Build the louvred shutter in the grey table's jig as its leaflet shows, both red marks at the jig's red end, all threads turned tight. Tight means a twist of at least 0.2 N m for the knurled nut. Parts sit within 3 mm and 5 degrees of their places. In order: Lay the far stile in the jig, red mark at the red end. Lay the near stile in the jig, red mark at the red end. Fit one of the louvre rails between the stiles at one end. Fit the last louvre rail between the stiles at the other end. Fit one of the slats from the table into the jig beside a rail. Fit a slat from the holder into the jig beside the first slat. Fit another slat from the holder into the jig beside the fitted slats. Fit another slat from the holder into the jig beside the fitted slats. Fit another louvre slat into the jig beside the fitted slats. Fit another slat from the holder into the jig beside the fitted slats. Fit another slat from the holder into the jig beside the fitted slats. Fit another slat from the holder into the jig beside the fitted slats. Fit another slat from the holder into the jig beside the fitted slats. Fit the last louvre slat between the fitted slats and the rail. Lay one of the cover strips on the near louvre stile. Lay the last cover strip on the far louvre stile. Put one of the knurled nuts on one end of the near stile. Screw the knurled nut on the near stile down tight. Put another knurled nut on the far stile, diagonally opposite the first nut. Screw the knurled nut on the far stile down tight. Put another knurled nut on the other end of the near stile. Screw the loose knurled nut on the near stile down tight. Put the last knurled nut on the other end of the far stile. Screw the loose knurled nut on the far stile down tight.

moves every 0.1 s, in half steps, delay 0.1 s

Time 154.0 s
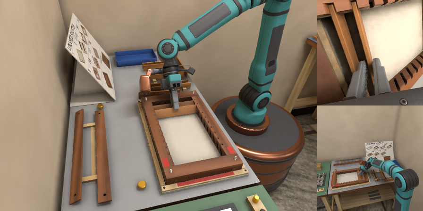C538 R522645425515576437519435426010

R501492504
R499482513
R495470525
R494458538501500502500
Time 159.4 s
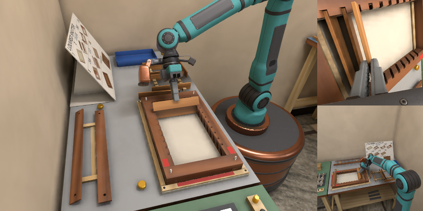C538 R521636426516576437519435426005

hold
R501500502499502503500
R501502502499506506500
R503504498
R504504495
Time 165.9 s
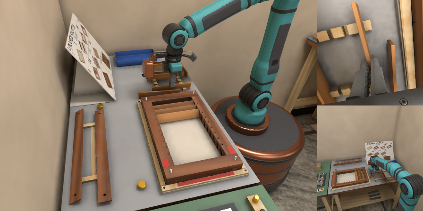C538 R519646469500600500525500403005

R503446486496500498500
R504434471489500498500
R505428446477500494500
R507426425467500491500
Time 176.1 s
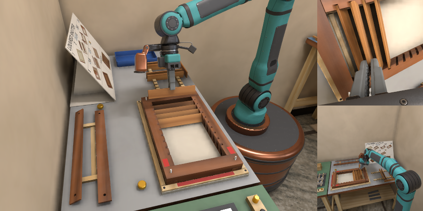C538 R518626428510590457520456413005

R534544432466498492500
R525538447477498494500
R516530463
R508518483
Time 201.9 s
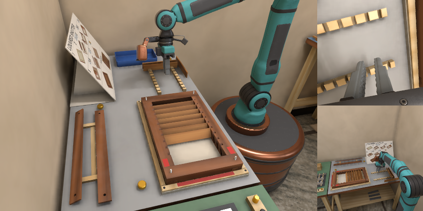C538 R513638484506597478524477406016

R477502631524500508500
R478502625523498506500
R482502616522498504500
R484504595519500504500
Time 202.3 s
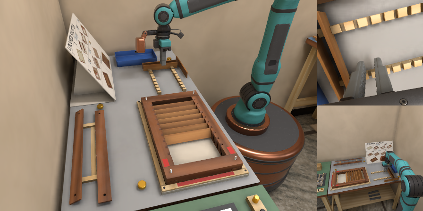C538 R509638508502600491525491404016

R488506568515500504500
R493506541
R498504518
hold
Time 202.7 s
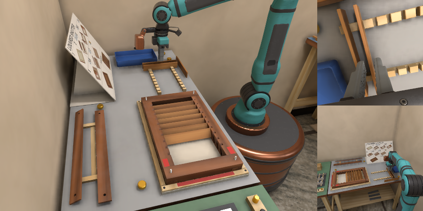C538 R507639520500600499525499403016

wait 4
R502498499
hold
hold
R503506498
R503516498
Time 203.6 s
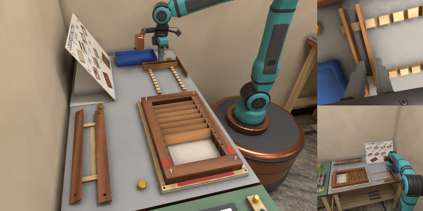C538 R507640520500600499525499403016

R502524499
R502526499
R502524499
R502520499
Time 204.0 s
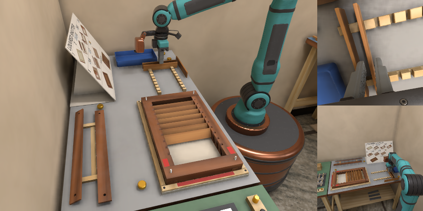C538 R507644520500600499525499403016

R502512499
hold
hold
R503496501501502502484
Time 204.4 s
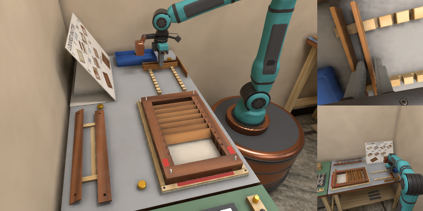C538 R507647519500600499525499403016

hold
R503498501500500500500
R500498500
R500496500
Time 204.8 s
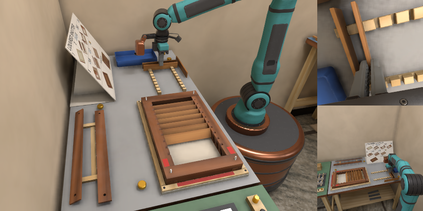C538 R507647520500600500524500403005

R501482497
R504464492
R508452468497500499500
R515450439491500497500
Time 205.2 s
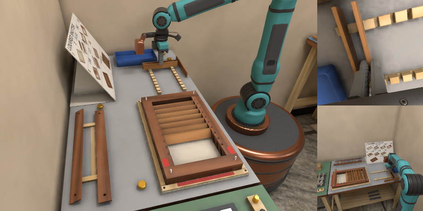C538 R506644519500600500525500403005

R518460408485500496500
R522470389482500495500
R524478375479500495500
R527478371478500496500
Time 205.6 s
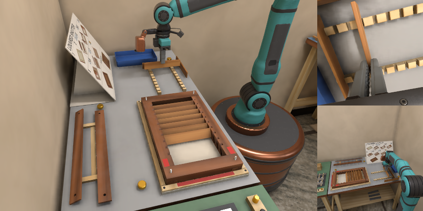C538 R509637505502600493525492403005

R527480371478500496500
R527480371478500496500
R527484371478500493500
R527484371478500493500
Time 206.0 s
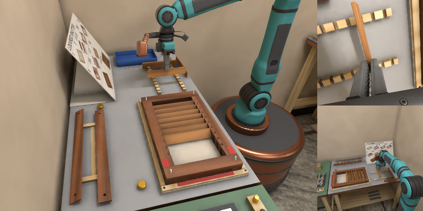C538 R514633481505598480524480405005

R527488371477500494500
R527490371478500496500
R527494371478500496500
R525496372478500496500
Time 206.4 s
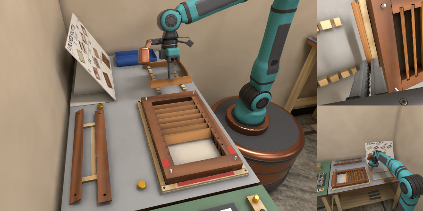C538 R518631457508594468524467409005

R525500372477500494500
R525502372477500494500
R525506372478500493500
R525506372479502495500
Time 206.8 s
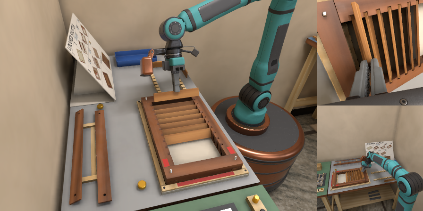C538 R523631432512589456522454414005

R525508372478502496500
R526506374478500496500
R525506382479500495500
R522506396482500495500
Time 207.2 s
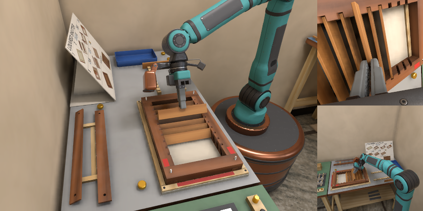C538 R527633408514582445521443421005

R516510424486500497500
R513516451
R506512477
hold
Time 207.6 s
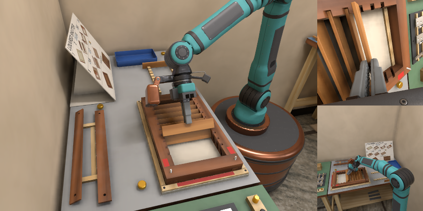C538 R530635393516577438520436426005

hold
R501498502
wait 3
R501496504
hold
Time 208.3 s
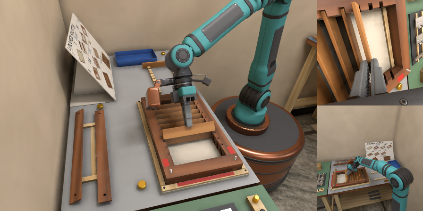C538 R530636391516577438520436426005

hold
hold
R501496504498504504500
R499496506496506505500
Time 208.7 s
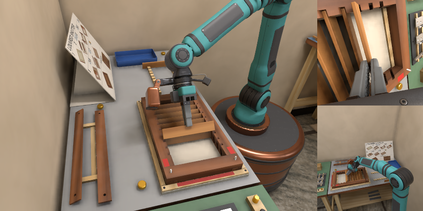C538 R530636391516577438519436426005

R501498504498506504500
R502502499
R505502497
R506502498
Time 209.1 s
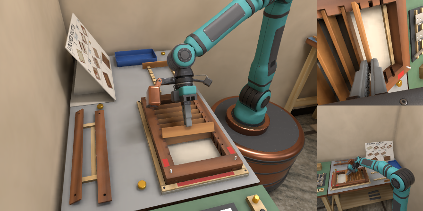C538 R530637391512576437518435426005

R506502498
R503504498499498498500
R503508493501496497500
R501510490502496496500
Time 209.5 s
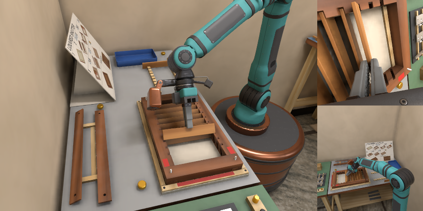C538 R531638391513576436519435426005

R503516486
R504518485
R504518485
R505516487
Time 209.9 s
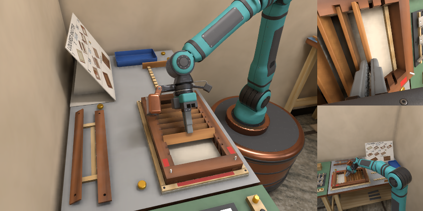C538 R531641388515577437519436426005

R505512489
R504510492
R504506495
R502504496
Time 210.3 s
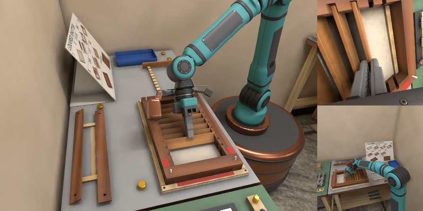C538 R532644385515577438519436426005

R502502499
hold
hold
R501498502498500501510
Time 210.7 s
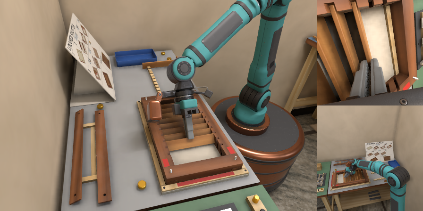C538 R532645385515577438519436426005

R501498502498500501505
hold
hold
R502494503
R499486510
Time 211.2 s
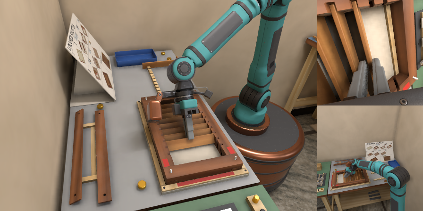C538 R532645385515576437519435426010

R497474521
R493458536
R490448550502500499500
R485452578506500501500
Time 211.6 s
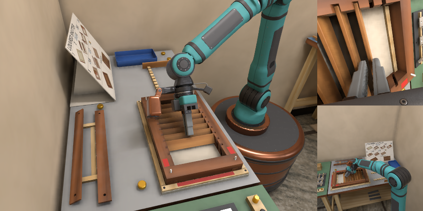C538 R531641388515576437519435426010

R480466603511500502500
R478482621515500504500
R478496625518500505508
R478504628521500505500
